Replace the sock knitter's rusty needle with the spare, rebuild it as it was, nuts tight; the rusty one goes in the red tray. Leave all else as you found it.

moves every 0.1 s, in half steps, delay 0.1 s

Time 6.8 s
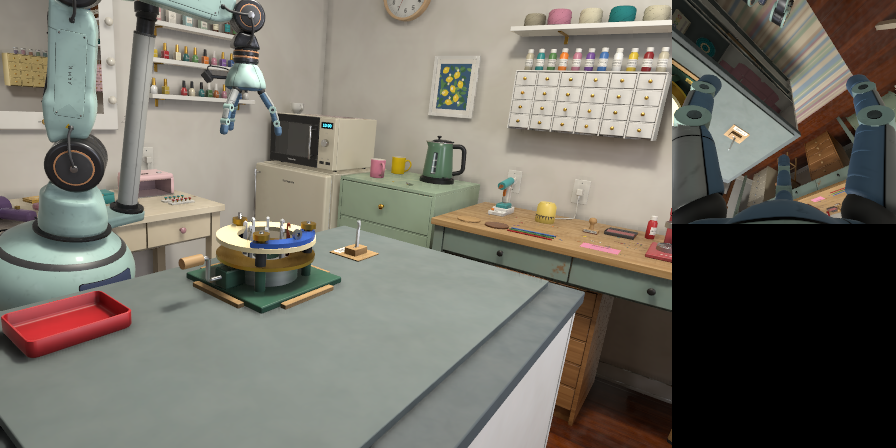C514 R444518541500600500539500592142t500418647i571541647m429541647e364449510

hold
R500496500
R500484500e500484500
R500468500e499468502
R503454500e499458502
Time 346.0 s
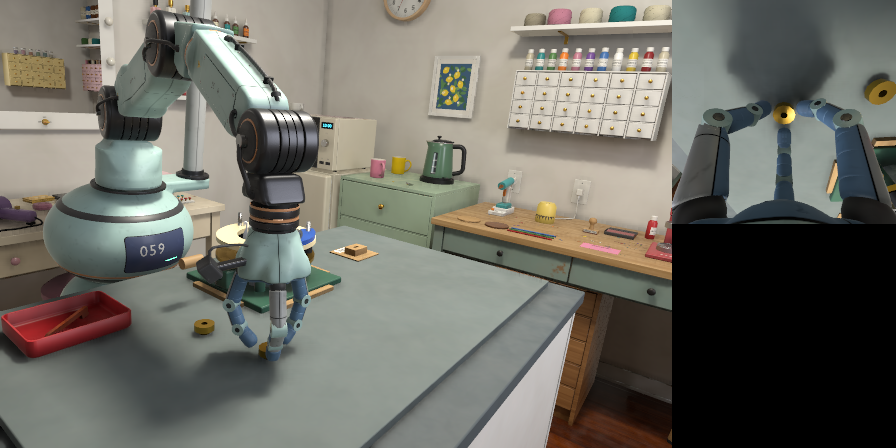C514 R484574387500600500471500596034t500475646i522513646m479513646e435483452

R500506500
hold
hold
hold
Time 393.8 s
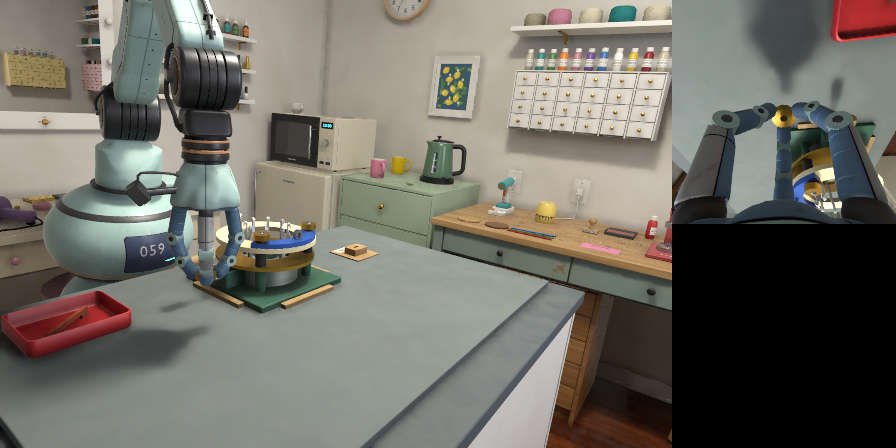C514 R459556404500600499473501596021t500481647i516509647m484509647e420448467

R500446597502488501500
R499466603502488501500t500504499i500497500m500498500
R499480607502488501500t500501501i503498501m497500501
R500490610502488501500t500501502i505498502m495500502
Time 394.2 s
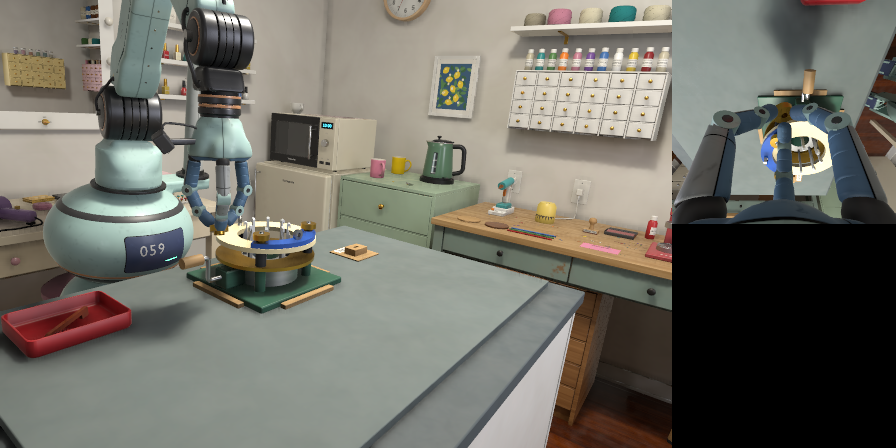C514 R459544423500600499464501593016t500483646i513509646m487508646e415436483

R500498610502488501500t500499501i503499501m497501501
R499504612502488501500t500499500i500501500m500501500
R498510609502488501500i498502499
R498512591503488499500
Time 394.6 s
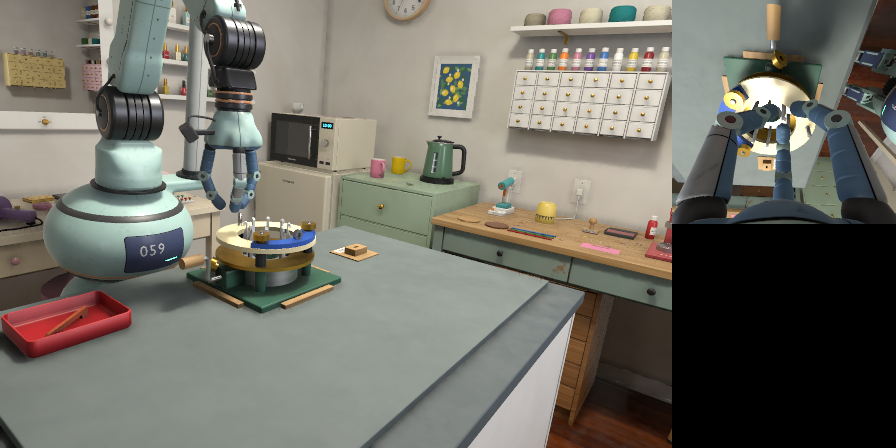C514 R458543447500600499456501590020t500483647i517507647m483509647e410428497

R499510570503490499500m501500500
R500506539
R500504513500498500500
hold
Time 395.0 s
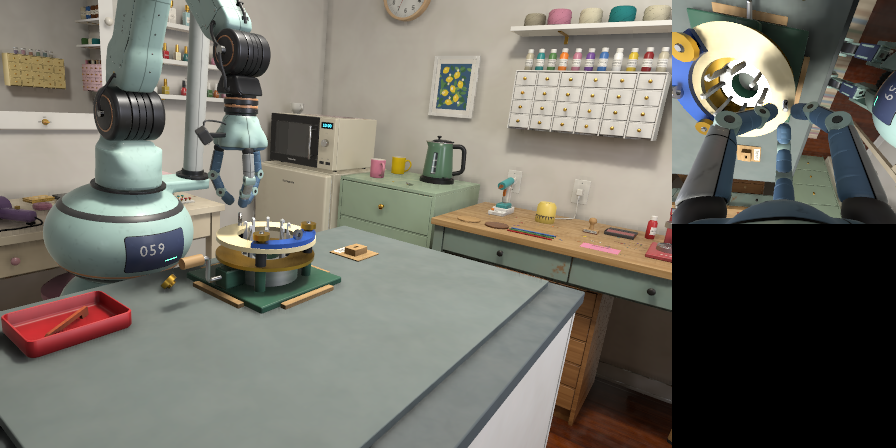C514 R458545462500600500450500587019t500483647i515509647m485509647e407425503

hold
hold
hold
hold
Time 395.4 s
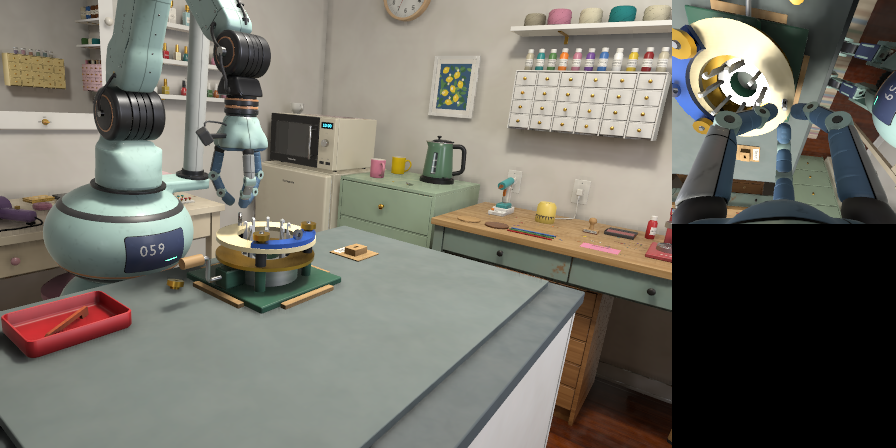C514 R458545463500600500450500586018t500483647i515509647m485509647e407425504

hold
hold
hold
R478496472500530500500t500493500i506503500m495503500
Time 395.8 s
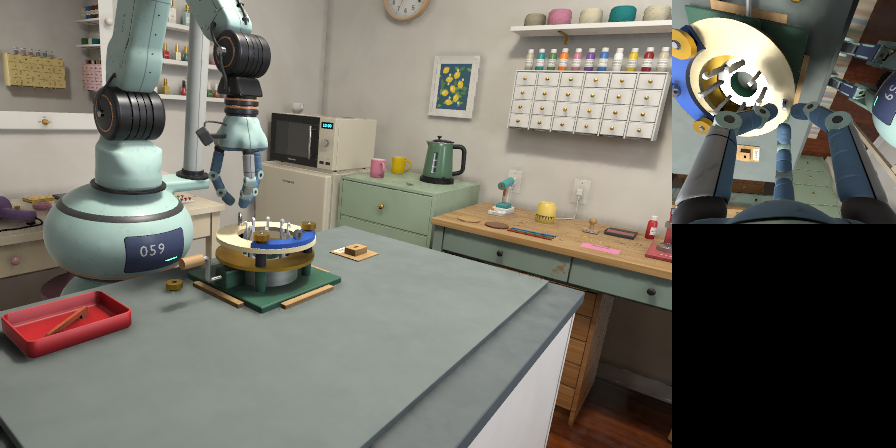C514 R458545463500600500450500586018t500483647i515509647m485509647e407425503

R457494441500558500500t500492500i507504500m493504500
R443496423500568500500
R435502415502570501500m497502500
R437516416500572500500
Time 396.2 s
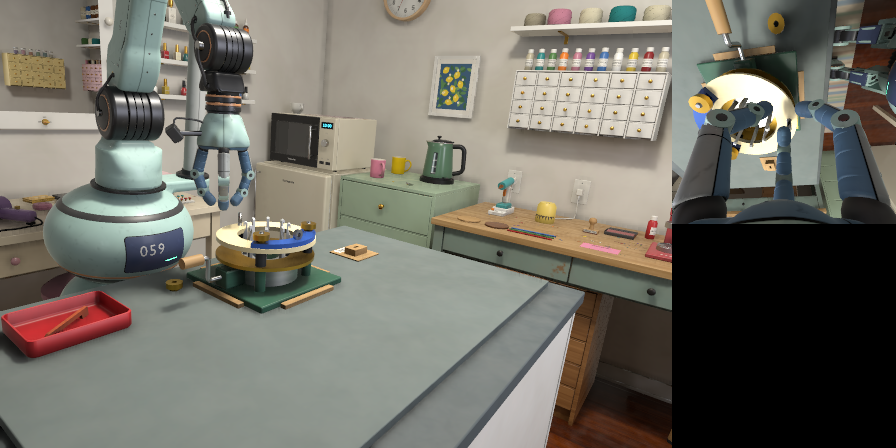C514 R450544452500600500482500598032t500476647i521512646m479512647e405426501

R442530420500572500500
R458544443499570502500
R476552467499564502500
R489548486499542502500
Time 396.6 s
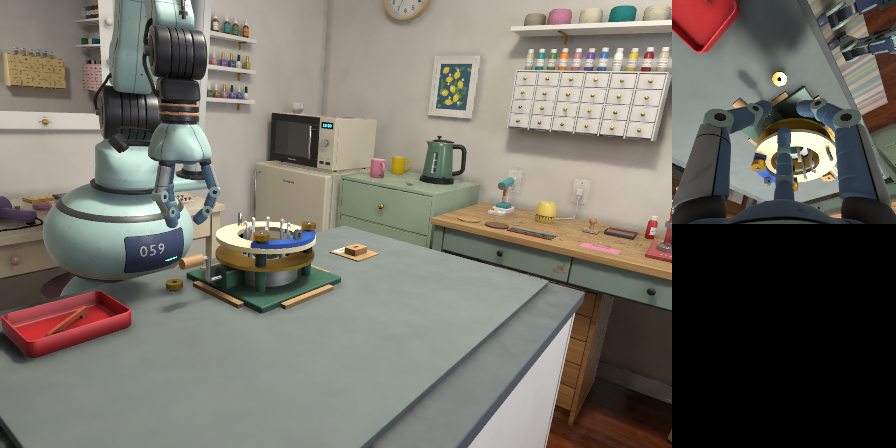C514 R438550436501600501534499594034t500475647i522513647m478513647e406429491

R496536498
R499532502
R502532501
R500532500498500499500
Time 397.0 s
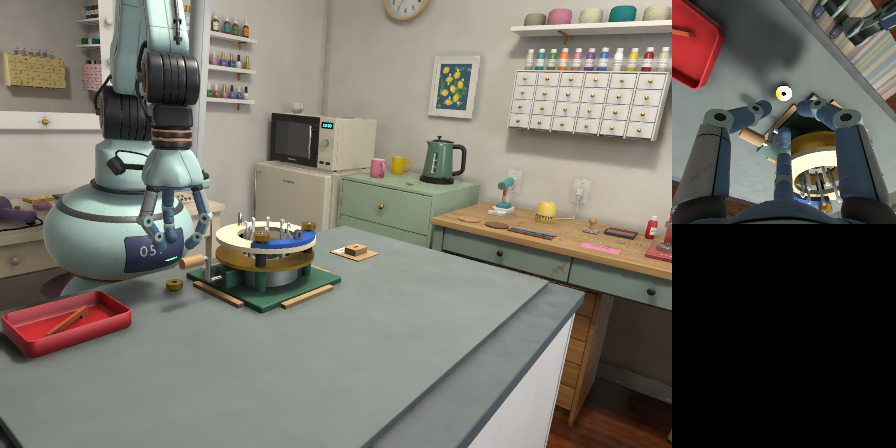C514 R437559435500600501551500586034t500475647i522513647m478513647e408432485

R500530500
R500530500
R500528500
R500518500
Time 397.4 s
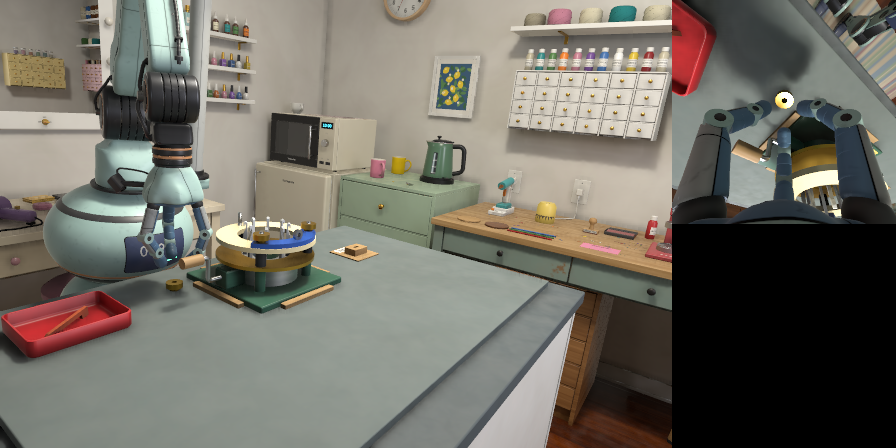C514 R437566434500600500551500586034t500475647i522513647m478513647e411435481

hold
hold
R500500500
hold
hold
